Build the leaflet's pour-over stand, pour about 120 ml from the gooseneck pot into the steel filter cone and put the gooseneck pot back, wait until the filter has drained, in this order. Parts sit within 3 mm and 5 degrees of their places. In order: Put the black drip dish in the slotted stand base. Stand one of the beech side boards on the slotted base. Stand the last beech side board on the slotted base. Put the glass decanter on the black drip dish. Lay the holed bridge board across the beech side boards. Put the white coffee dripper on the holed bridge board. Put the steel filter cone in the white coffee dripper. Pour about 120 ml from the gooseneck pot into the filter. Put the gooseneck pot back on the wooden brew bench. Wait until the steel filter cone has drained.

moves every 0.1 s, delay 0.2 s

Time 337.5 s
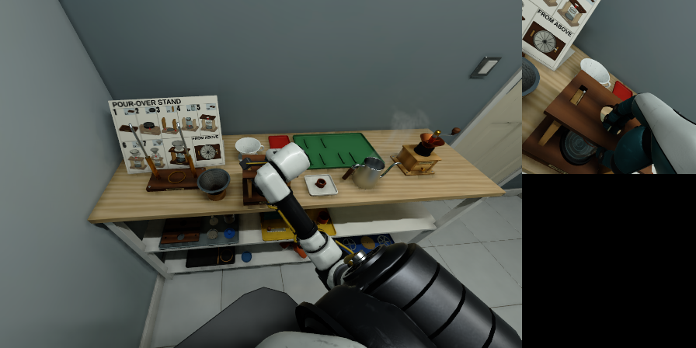C547 R511618364497599515491485598020t515528624i524564625m506564626r490543556l478542551e553627288 E465544

R499501499495500500500
R499501499497500500500
hold
hold
R499498499500500500500
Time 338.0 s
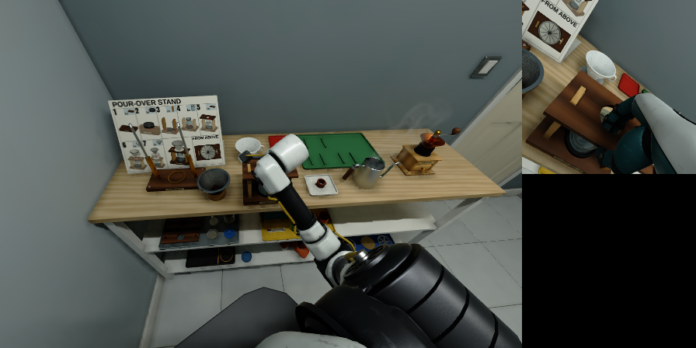C547 R511620364498600503490496599020t515528624i524564625m506564626r490543556l478542551e553625292 E465544

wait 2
Rt501511497i499494498m500494498
Rt499500500i500499500m500499500
Rt500498500i500502500m500502500
R499498498t500496500i500504500m500504500
Rt500492500i500510500m500510500r500499502l500499501
Rm500509499r500497503l501498505
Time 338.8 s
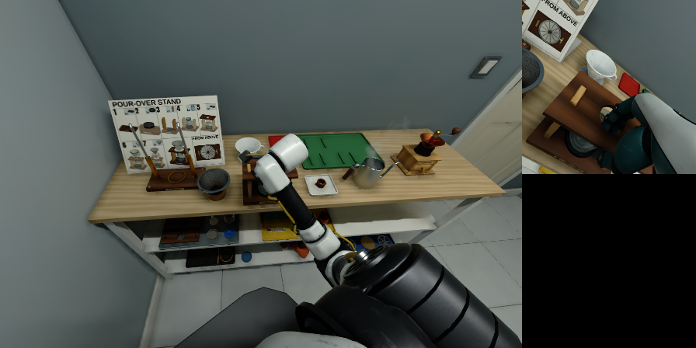C547 R511620364498600503490497599024t514526624i524565626m506565626r490543556l478542551e553625292 E465544

Rt501497500i500505500m500505499r500498506l500499504
Rr500499504l501498504
Rr500500503l501499504
Rr500500502l501499504
Rr500500502
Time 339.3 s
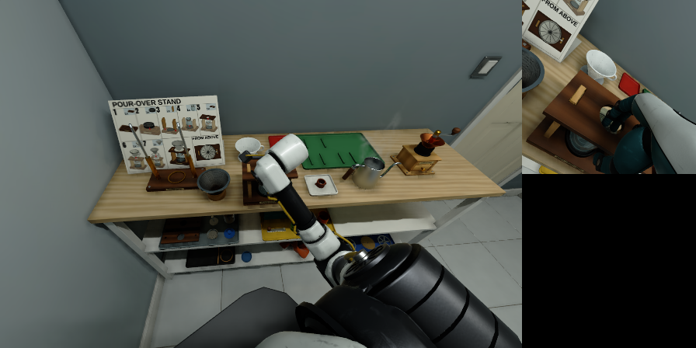C547 R511620364498600503490497599039t515520624i524574626m506574625r490540561l478540555e553625292 E465544

Rr500500502
Rr500500502
R499497499r500500502
R499492499m500499500
R499485500
R498478501
R497475505500499500500
